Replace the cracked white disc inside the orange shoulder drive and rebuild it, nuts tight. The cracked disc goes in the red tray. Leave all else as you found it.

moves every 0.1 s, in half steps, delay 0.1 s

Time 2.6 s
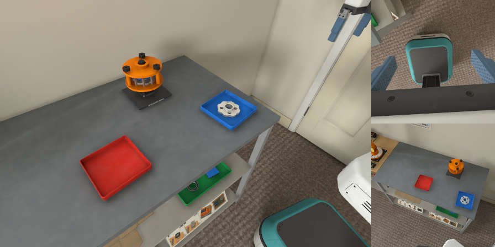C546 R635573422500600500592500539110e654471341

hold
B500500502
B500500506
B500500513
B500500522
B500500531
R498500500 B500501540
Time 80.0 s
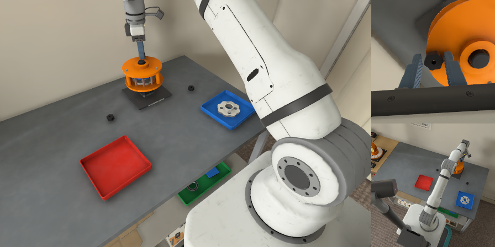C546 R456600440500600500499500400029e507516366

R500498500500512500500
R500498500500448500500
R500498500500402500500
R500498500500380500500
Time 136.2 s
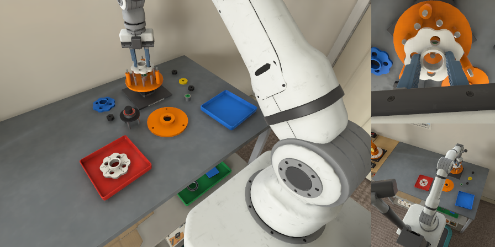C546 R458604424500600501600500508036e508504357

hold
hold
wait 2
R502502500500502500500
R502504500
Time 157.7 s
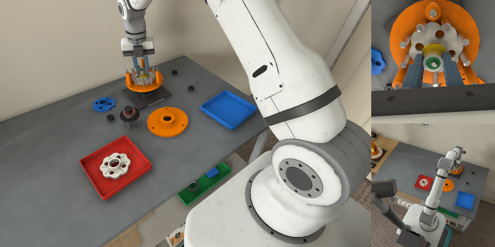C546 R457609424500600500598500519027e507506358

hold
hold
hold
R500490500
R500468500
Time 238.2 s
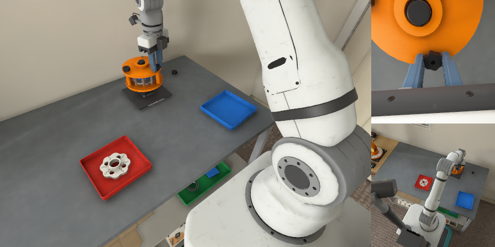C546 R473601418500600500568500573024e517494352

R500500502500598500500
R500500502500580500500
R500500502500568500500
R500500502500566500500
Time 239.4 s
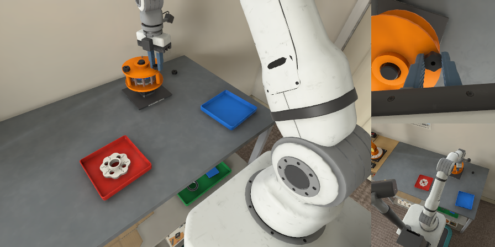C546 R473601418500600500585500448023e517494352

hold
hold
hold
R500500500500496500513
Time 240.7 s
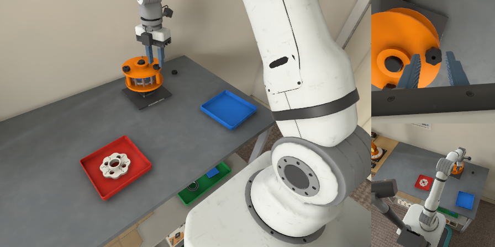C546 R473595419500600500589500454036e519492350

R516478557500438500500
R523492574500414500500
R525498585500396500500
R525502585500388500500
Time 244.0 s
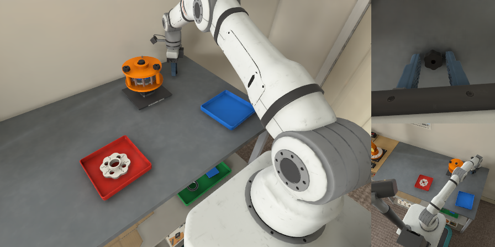C546 R486634464500600500508500600036e519540384

hold
hold
hold
hold
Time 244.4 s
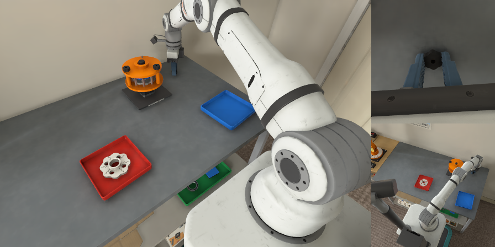C546 R486634464500600500508500600024e519540384

hold
R500498500500500500491
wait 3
R500480498500494500500
R500456498500484500500
R498422498500462500500
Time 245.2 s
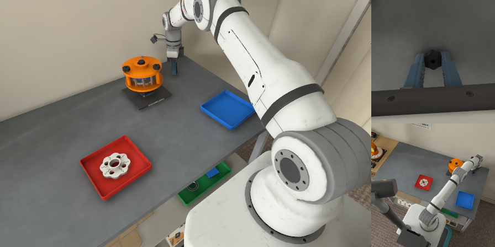C546 R486630464500600500503500600023e519537383

R497404495500440500500
R491384494500418500500
R486378489500402500500
R475380482500394500500
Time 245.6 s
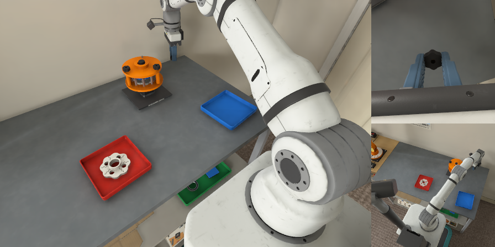C546 R485609462500600501453500588023e520527379

R467390474500392500500
R451408463500394500500
R437426452500394500500
R419458440500396500500
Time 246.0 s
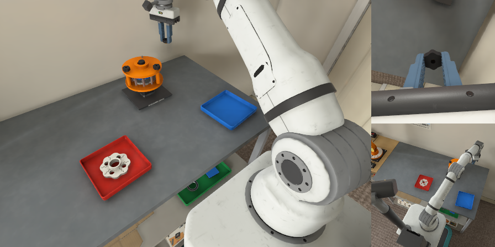C546 R477592457500600501409500542023e518519375

R408482431500402500500
R412500434498418500500
R424506443498436500500
R451518463500460500500
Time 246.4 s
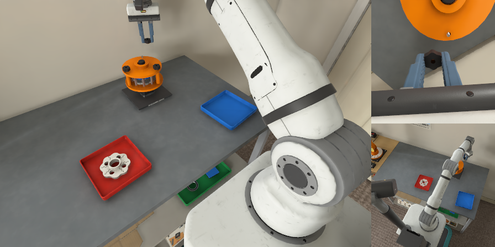C546 R459588443500600500403500476023e509514366

R472530480500480502500
R491542492
R498544498500498500500
R500528498
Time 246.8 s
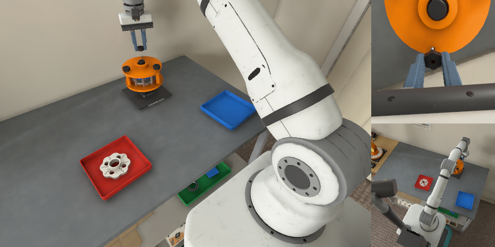C546 R455595440500600500406500467023e507515365

R500510500
hold
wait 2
R500504498
R500508498
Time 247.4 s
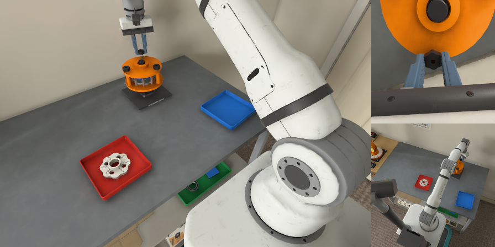C546 R455597440500600500406500467023e507516366

R500510498
R500510500
R500510500500506502500
R500508500500514502500
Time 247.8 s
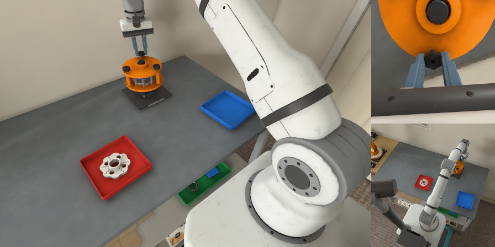C546 R455599440500600500406500467023e507516366

R500510500500526500500
R500510500500542500500
R500510500500574500500
R498504500500604500500
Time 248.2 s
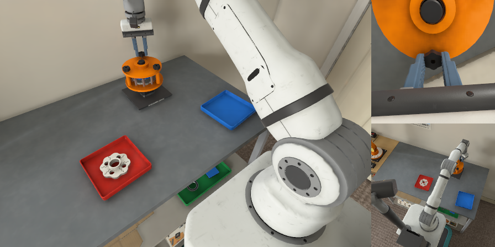C546 R456600440500600500401500489023e507516366

R498502500500622500500
R498502500500626500500
R498502500500626502500
R498502500500626502500
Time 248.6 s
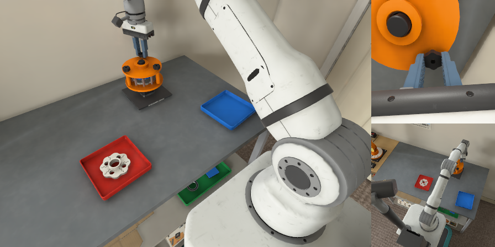C546 R456600440500600500424500565023e507516366

R496502499500626500500
R496502499500626500500
R496502499500626500500
R496502499500626500500
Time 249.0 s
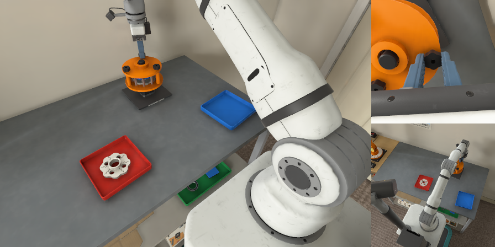C546 R456600440500600500489500599023e507516366

R496502499500624500500
R496502499500624500500
R496502501500626500500
R496502501500626502500
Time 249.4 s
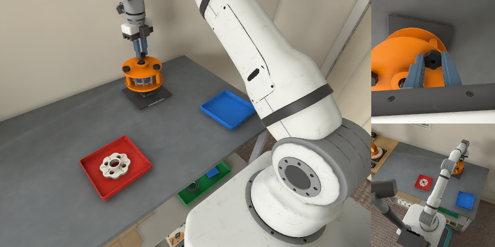C546 R456600440500600500575500566023e506516366

R498502502500626502500
R498502502500626500500
R498502502500626500500
R498502502500624500500
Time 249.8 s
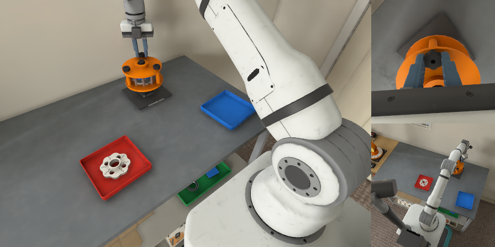C546 R456600440500600500599500486023e506516366

R498502502500624500500
R498502502500626500500
R498502502500626500500
R498502502500626500500
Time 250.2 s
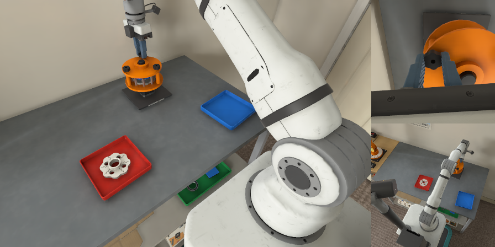C546 R455600440500600500554500416023e506516366

R498502500500624500500
R498502500500624500500
R498502500500626500500
R498502500500618500500
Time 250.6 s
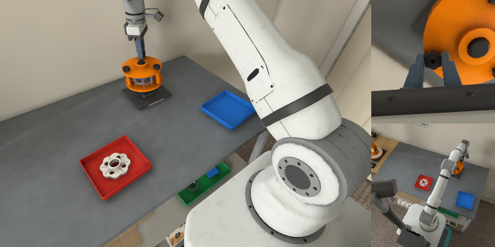C546 R455600440500600500482500402023e507516366

R498502500500578500500
hold
R498502500500506500500
hold
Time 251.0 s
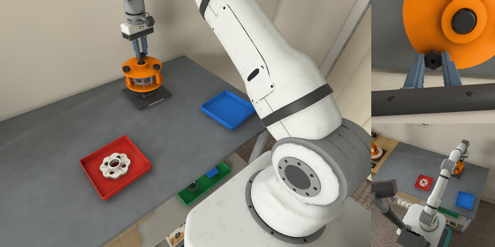C546 R455600440500600500433500426023e507516366

hold
R500500500
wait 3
R498500500500492500510
R498502500500478500509
R498502500500440500500
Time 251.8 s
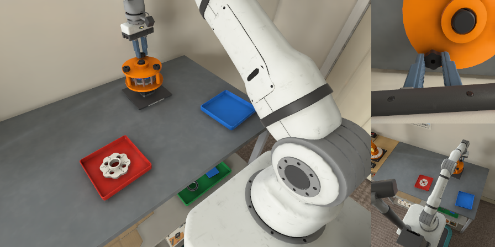C546 R455600440500600500435500424023e507516366

R498502500500402500500
R500498498500380500500
R500498498500376500500
R500498500500374500500
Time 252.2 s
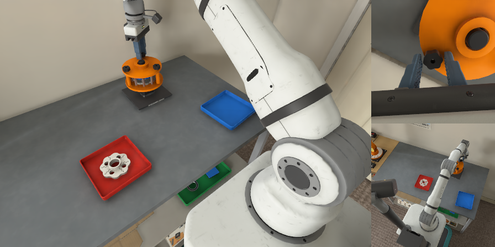C546 R455600440500600500495500400032e506516366

R500500500500374500500
R502500500500376500500
R502500498500376500500
R500498500500376500500
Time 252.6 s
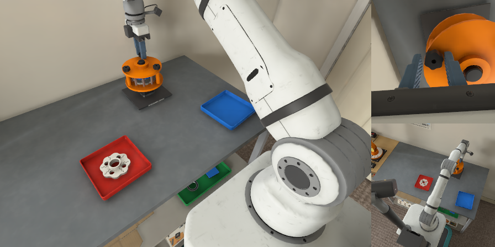C546 R455600440500600500573500431032e506516366

R500498500500376500500
R500500500500376500500
R500500500500374500500
R500500500500374500500
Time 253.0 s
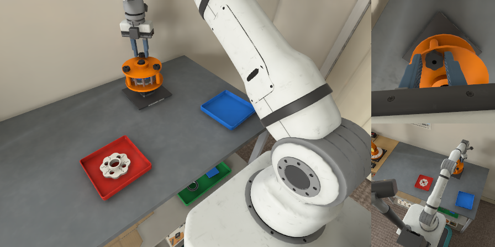C546 R455600440500600500600500499032e506516366

R500498500500376500500
R500500498500376500500
R500500498500376500500
R500500500500374500500
